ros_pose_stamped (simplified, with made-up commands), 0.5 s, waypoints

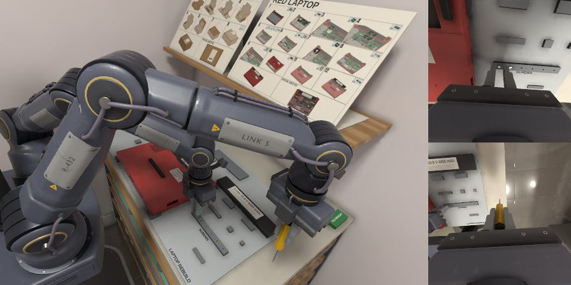R 464 -496 203, 1 0 -100, 1 -100 0, 16. L 422 -233 41, 0 0 -100, 0 -100 0, 16. Base. Camera 134 -632 620, 53 64 -55, 81 -58 10
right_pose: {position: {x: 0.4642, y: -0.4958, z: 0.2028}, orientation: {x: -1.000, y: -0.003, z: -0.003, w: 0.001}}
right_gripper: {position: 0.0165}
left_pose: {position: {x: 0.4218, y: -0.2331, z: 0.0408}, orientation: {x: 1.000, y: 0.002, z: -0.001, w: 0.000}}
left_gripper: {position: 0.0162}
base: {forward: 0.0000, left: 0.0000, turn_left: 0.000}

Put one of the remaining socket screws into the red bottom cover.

right_pose: {position: {x: 0.4643, y: -0.4960, z: 0.2027}, orientation: {x: -1.000, y: -0.003, z: -0.003, w: 0.000}}
right_gripper: {position: 0.0001}
left_pose: {position: {x: 0.4218, y: -0.2315, z: 0.0293}, orientation: {x: 1.000, y: 0.001, z: -0.001, w: 0.001}}
base: {forward: 0.0000, left: -0.0001, turn_left: 0.000}
